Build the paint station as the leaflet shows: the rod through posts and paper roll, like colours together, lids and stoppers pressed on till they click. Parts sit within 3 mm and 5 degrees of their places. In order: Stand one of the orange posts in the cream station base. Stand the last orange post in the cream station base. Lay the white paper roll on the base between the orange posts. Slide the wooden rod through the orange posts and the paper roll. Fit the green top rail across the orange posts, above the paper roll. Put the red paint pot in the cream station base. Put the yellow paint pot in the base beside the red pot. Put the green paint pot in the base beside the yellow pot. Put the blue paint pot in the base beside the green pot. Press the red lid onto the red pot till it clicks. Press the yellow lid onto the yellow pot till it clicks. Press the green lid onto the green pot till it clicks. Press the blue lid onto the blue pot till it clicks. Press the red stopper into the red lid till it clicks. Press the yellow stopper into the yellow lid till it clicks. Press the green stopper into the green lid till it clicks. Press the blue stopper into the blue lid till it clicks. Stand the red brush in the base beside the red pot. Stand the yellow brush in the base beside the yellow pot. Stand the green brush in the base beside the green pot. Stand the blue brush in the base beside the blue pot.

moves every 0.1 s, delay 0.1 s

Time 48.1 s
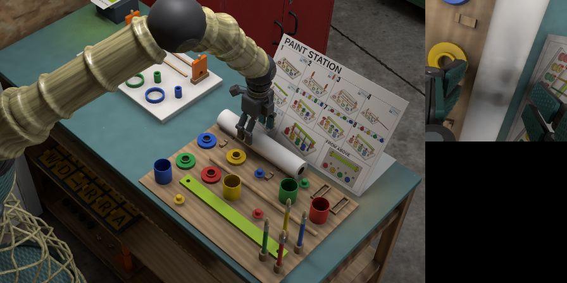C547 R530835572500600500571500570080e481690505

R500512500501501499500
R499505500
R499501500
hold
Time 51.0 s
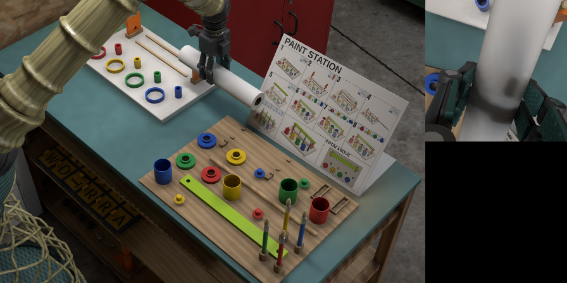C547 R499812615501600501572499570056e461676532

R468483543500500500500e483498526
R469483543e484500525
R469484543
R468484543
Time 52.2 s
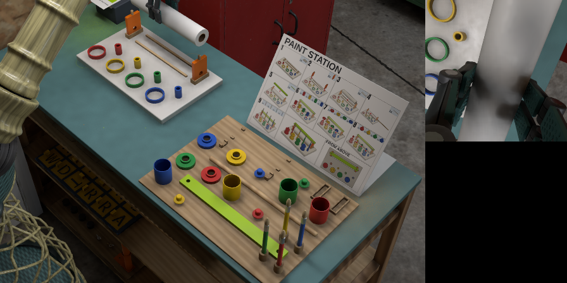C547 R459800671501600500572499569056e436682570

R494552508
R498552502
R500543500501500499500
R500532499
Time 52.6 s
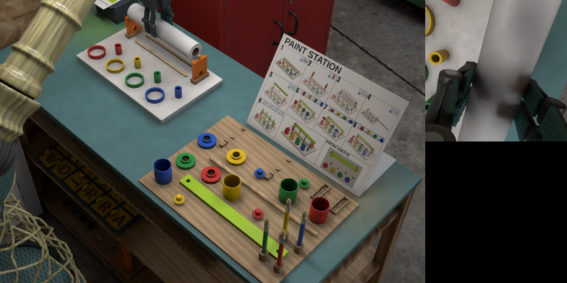C547 R455821677500600501572499569056e436695580

R501517498
hold
hold
R500498499
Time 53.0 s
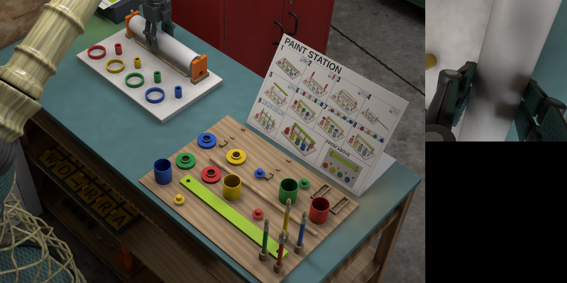C547 R455830677501600501572498569056e437699583

R500500499
R501506499
R500512499
R500512500
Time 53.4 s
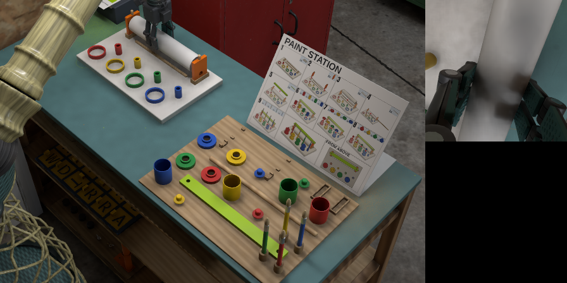C547 R456833676501600501572498569056e437701583

R500507500
R500505499
R499506499499500499500
hold
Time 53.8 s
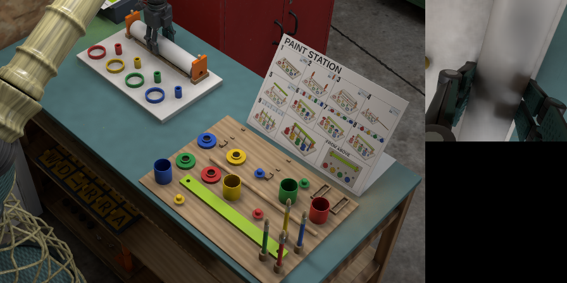C547 R456836677501600501572498569056e438703584

hold
hold
R499501500500500500523
hold
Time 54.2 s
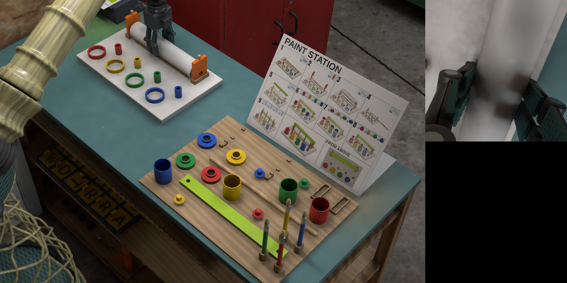C547 R456837677501600501572498569056e437704585

hold
R500500500
hold
R501499499
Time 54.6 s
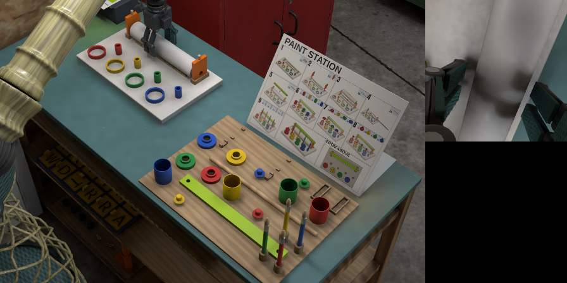C547 R455838677501600501572499569079e437704585

hold
hold
hold
R500485500
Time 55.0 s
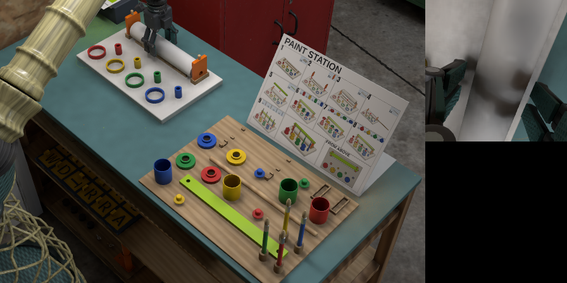C547 R456838676501600501572499569079e437704585

R501469498
R505458488
R510457477500500500460e508466472
R517463467500500500460
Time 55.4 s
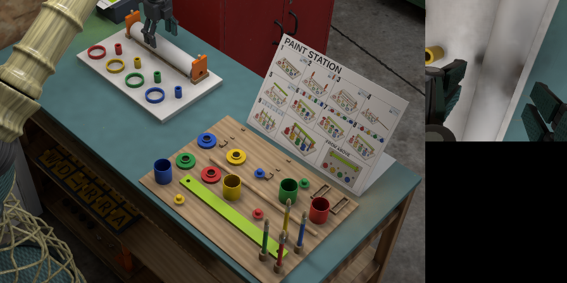C547 R458822672502600501572498569074e438692577

R522473459499500500460
R524482453499500501480
R524488451
R525492451
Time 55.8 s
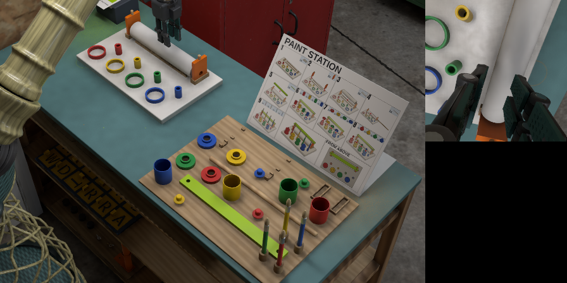C547 R466814655501600501572498569032e442683565

R525495450
R526497450499499500500
R526499450
R526499450
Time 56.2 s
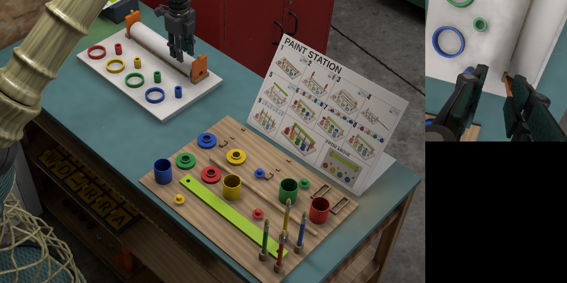C547 R478812631501600501572498570032e451674546

R525499450
R524498451
R525499451
R525499451
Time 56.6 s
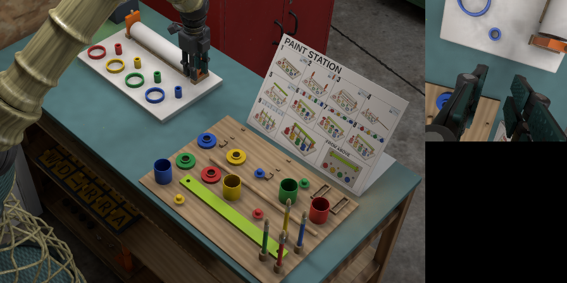C547 R489812609501600501572498570032e457670530

R525499450
R525499450
R525499451500499500500
R525499451
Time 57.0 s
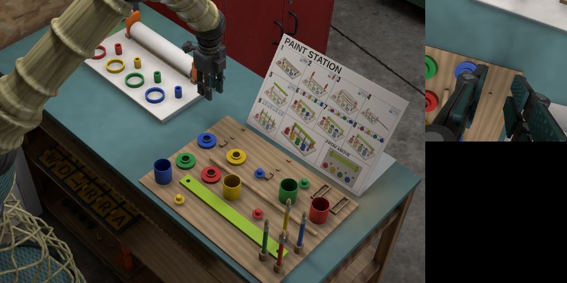C547 R499812590501600501572499570032e461668517

R525499451
R525499452499500500500e509502459
R525499451
R525500450
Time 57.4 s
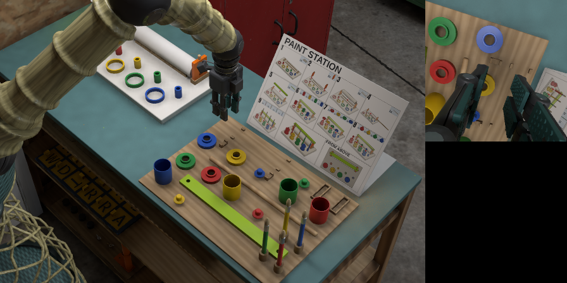C547 R509811569501600501571498570032e465668498

R525501451
R525503452
R525506452
R524511452499499500500
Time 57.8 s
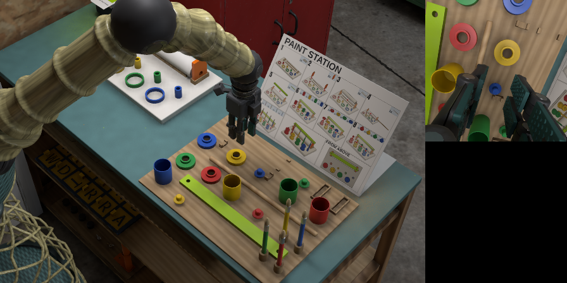C547 R520813548501600501571499570032e467670481

R523517454
R521526459
R518534466
R511535479
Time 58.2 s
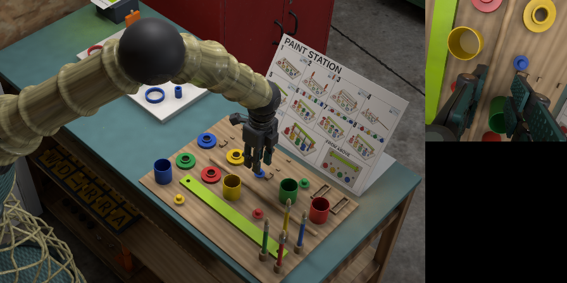C547 R530822528500600501570499571032e471677468

R505530490e513518500
R501517498e508510501
Re502502502
hold
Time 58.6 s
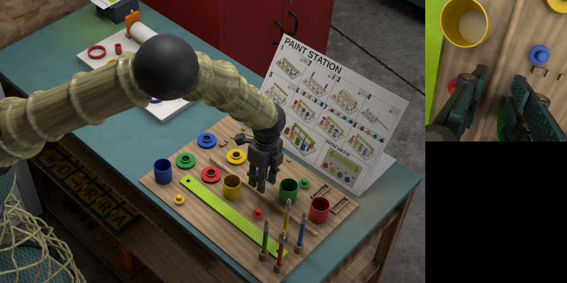C547 R532832524501600500570499571032e477684467

hold
hold
R499500501
hold
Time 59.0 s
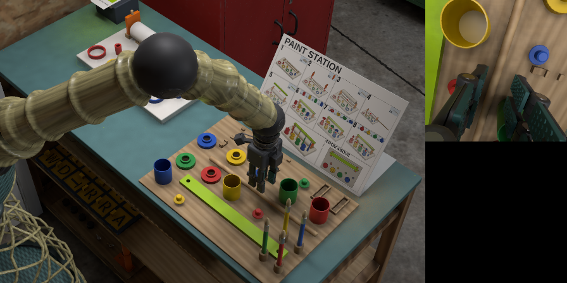C547 R532832524501600500571499571032e477684467

hold
hold
hold
R499511501
R499522501501500500500
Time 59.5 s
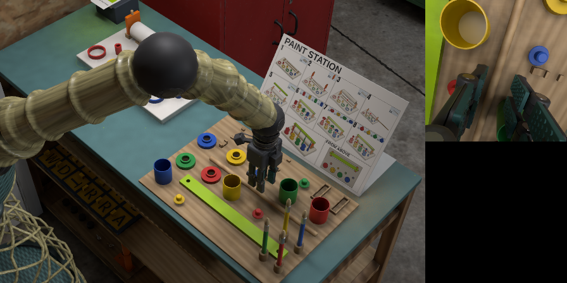C547 R532832524501600500570499571032e477684467

R500528501
R501526499
R500519499
R499511500
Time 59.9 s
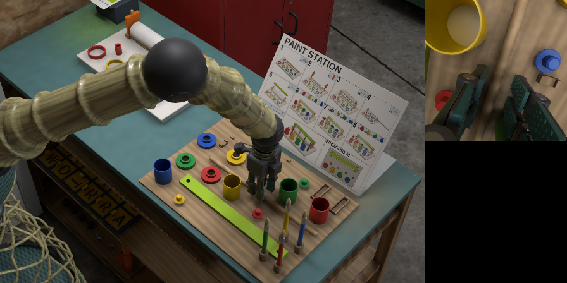C547 R532843524500600501571499571032e481690471

R499504500500500500500
hold
R499499502
R499499502500500500468
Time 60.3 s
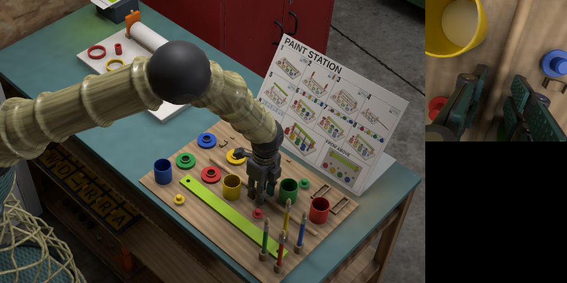C547 R532846524500600501571499571032e482692472

hold
hold
hold
R500500499
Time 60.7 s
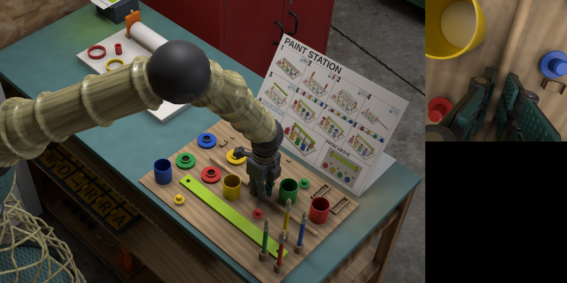C547 R532846525500600501571499571012e482692472

hold
hold
hold
R499486501
R498471503
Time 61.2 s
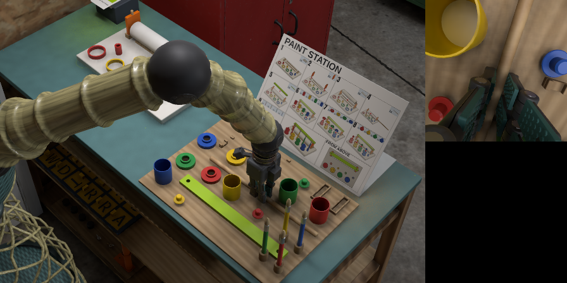C547 R532846524500600501571499571012e482691471

R498459510
R497456520500501500500
R497465533500502500500
R496478544500502501500
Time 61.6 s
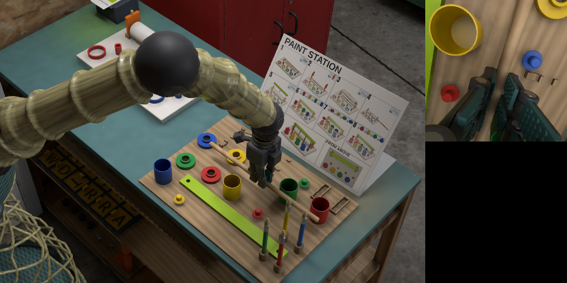C547 R531829530501600501571498570012e476681472

R496490550500502501500
R496497552500502500500
R496501553500502500500
R495502553501502500500
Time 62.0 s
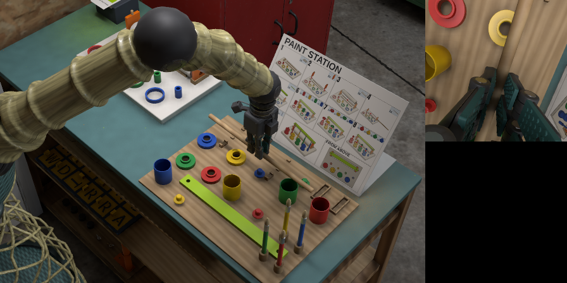C547 R530825552500600501573500568012e477682489

R495503553501503499500
R495504554
R495504554500502500500e502512539
R495504553500502500500
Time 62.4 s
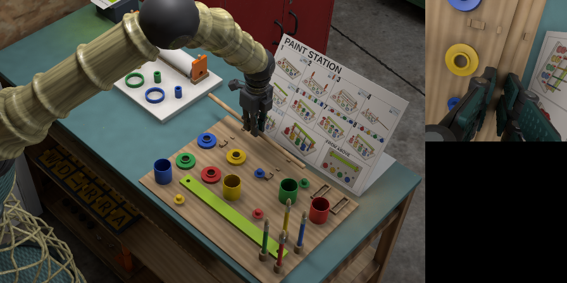C547 R528826572500600501575499566012e477684503

R496508550501503500500
R495513546
R494519533
R493522519
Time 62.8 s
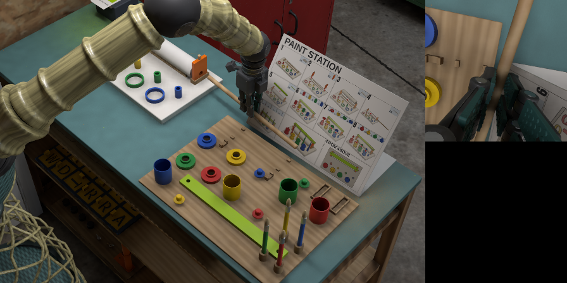C547 R526830593500600501578500563012e478691520

R491516512
R489506512
R491500509
hold
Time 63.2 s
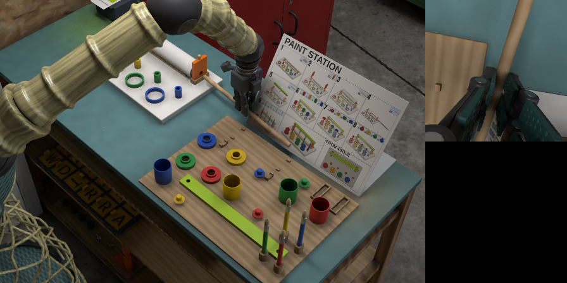C547 R523837601500600501578499563012e477695527

hold
hold
R500500499500501500500
R500499500
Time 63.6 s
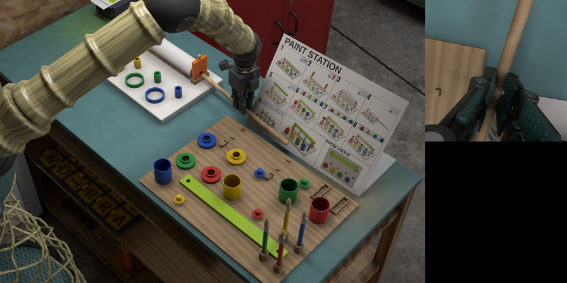C547 R522837601500600501578499563012e477695528

R498499502
R496499505
R494500507
R494499507
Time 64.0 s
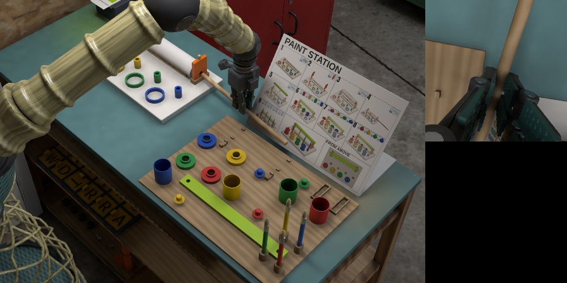C547 R521836603500600501578499562012e476694529

R494499506
R494499506
R495500505
R497500503
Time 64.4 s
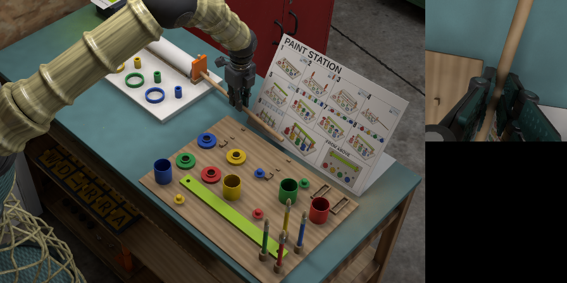C547 R519836605500600501578499562012e476694531

hold
R499499501
hold
hold
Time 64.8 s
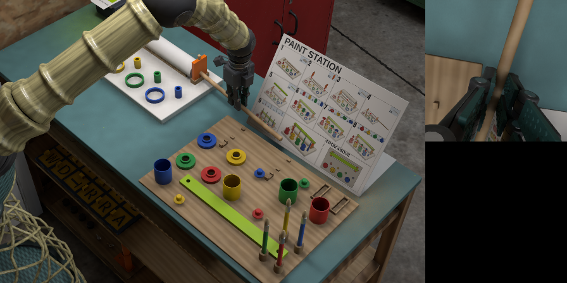C547 R518836606500600501578499562012e475694532

R500500500
R501499499
hold
R501499499
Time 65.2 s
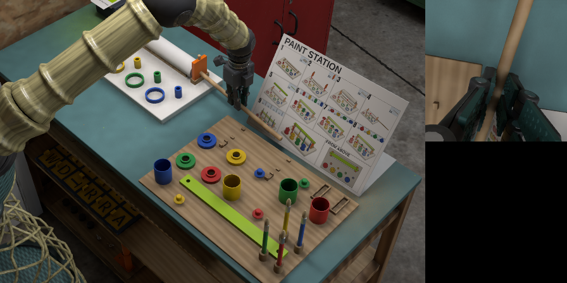C547 R518836606500600501578499562012e475694532

hold
hold
R494500508500499500500
R489500517500498500500
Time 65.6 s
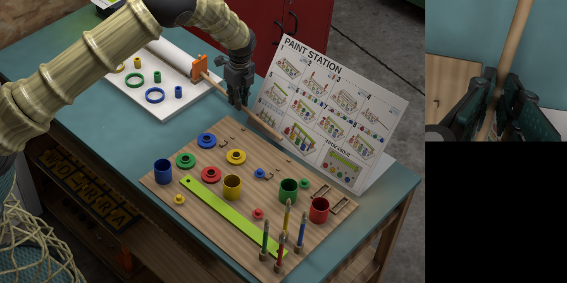C547 R519836606500600501578499562012e475694532

R485499523499498499500
R483499525500498499500
R479499527500497500500
R477499528
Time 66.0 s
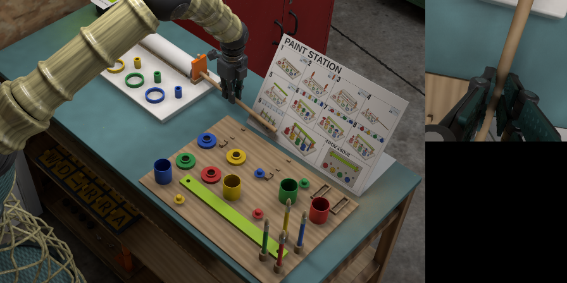C547 R513836615501600501576499565012e472694539

R476500528500499500500
R475500528501499500500
R476499527501499500500
R479499524500499500500
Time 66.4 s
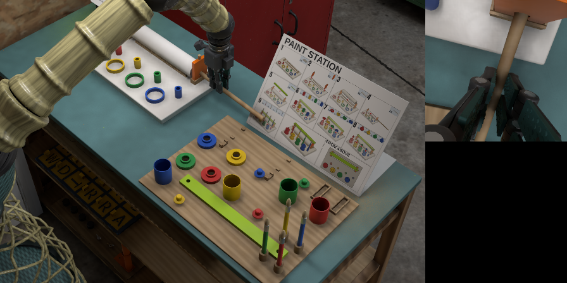C547 R503836627501600501575499566012e467695548

R484500518500499500500
R488500512500499500517
R494500506
hold
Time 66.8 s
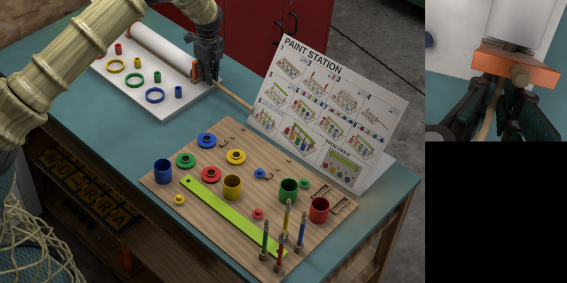C547 R496836635501600501574499567013e463695554

hold
hold
hold
R506500493
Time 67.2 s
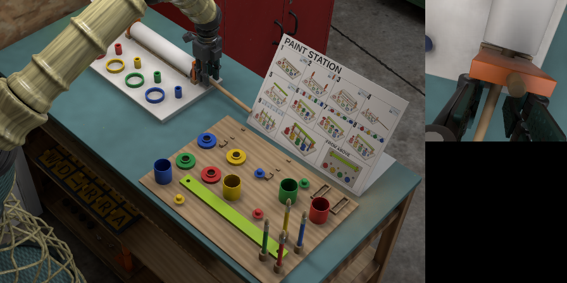C547 R495836635501600501574499568030e463696554

R513501485501500501500
R516502482
R516502483501500501500
R515502484501500501500
